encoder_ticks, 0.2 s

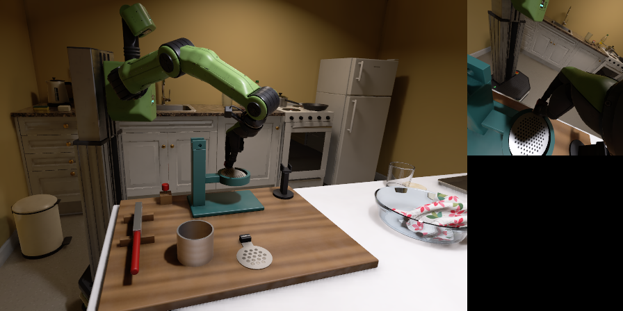R joints -62 135 49 98 46, 446 -458 131, -17 1 -98, -21 98 5, 6, tips 15 30 124, 16 56 125, 7 45 63, -10 43 56. Torso joints 657. Base. Camera 402 -1224 383, 7 95 -29, 100 -6 4
1345,3582,2605,3166,2570,6,15,30,124,16,56,125,7,45,63,-10,43,56,657,0,0,2048

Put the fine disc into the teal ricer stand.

1353,3583,2596,3182,2575,0,16,43,120,18,44,121,7,45,63,-10,43,56,635,0,0,2048
